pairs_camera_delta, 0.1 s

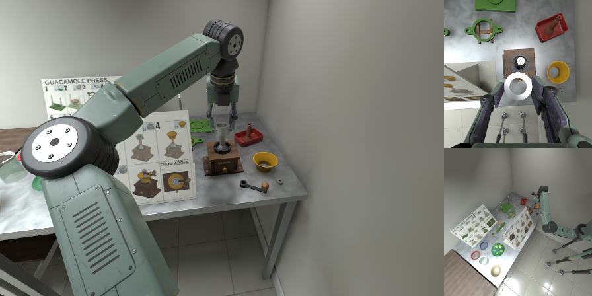R -1 -83 618, -1 63 77, 100 -6 7, 52. Base. Head -7 37. Camera 541, 0 -80 -60

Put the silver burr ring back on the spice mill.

position x=+1 y=-31 z=+26 rotation rx=-0.9 ry=-0.2 rz=-0.2 grip=-13 | base forward=+0 left=+0 turn_left=+0.0
